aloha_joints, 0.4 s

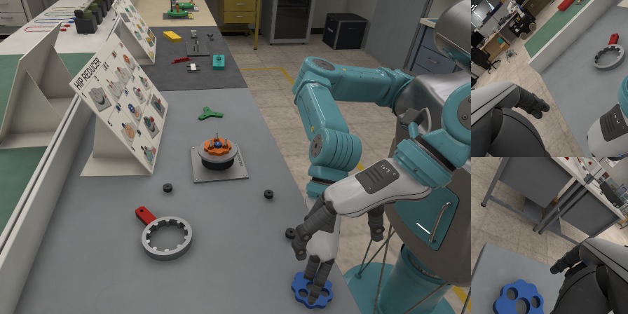R joints 119 -5 -96 76 90 -52 24, 525 181 909, 0 -1 -100, 49 87 0, 62, tips 16 -6 124, 15 100 125, 6 44 74. L joints 125 52 -72 111 80 -97 57, 540 233 1060, 1 0 -100, -100 0 -1, 96, tips 15 12 123, 21 -106 124, 4 -106 125. Torso joints 156. Base. Camera 750 490 1409, -18 -79 -58, -98 19 3
[2.178, 0.914, -1.259, 1.941, 1.404, -1.689, 0.988, 1.00, 0.015, 0.012, 0.123, 0.021, -0.106, 0.124, 0.004, -0.106, 0.125, 2.076, -0.087, -1.672, 1.325, 1.563, -0.911, 0.421, 0.65, 0.016, -0.006, 0.124, 0.015, 0.100, 0.125, 0.006, 0.044, 0.074, 0.156, 0.000, 0.000, 0.000]

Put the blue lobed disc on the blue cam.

[2.176, 0.915, -1.260, 1.941, 1.403, -1.686, 0.988, 1.00, 0.015, 0.012, 0.123, 0.021, -0.106, 0.124, 0.004, -0.106, 0.125, 2.038, -0.086, -1.659, 1.330, 1.515, -0.914, 0.431, 0.65, 0.016, -0.005, 0.124, 0.015, 0.100, 0.125, 0.006, 0.043, 0.074, 0.157, 0.000, 0.000, 0.000]
